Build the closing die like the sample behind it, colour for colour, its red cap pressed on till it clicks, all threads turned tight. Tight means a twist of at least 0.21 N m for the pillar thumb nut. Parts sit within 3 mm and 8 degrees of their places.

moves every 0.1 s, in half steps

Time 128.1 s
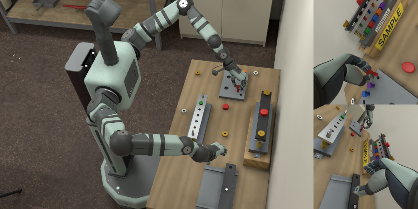C552 R526826428500600500571500571058t513504605i517574605m503575606r490575602e442756406 L564840533500600500414500551012t513473604i520449605m505448605r492466550e503755593

L421448452501500498500i499504499r500499498
L416456450m500504499
L414462449501500498500t501493498
L413466446i500503499m500503499r500499499e489468465
L410472447t500494498e491470457
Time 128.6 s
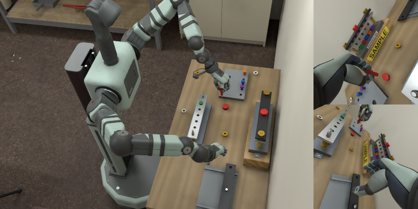C552 R526826428500600500571500571058t513504605i517574605m503575606r490575602e443756406 L540826518502600500414502551012t513474604i520449605m505448605r492465548e499743587

L410478447500500500500t500495499e488464444
L412486448499500497500
L412498448r500500501
L427508458i499502500
L453520473500502500500
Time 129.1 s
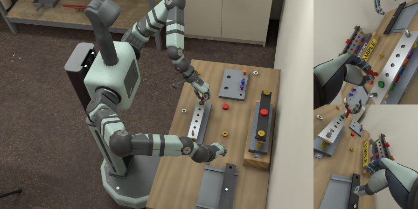C552 R526826428500600500571500571058t513504605i517574605m503575606r490575602e443756406 L517824504504600501414503551013t513474604i520449605m505448605r492464548e494735569

L475520487
L491510500500500500500t500497499i500501499m500502499r500500501
L498500504
Lr500501502
hold
